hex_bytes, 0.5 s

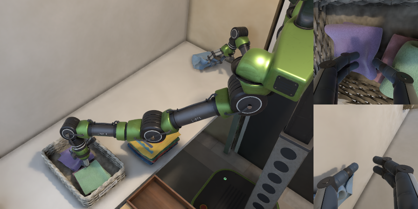R 340 1102 1438, -77 62 -14, -57 -78 -27, 30, tips 0 -24 146, 12 23 147, -12 22 147. L -349 1175 783, -25 94 23, 68 34 -65, 26, tips 0 22 145, 12 -21 147, -12 -21 147. Base. Camera 2050, 1 72 70, 100 -1 0

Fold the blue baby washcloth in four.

800800800800800800C378008008008008008008008008007FA7F67E0800800800BDB80081A7FF8007DD8008007DC800800800800
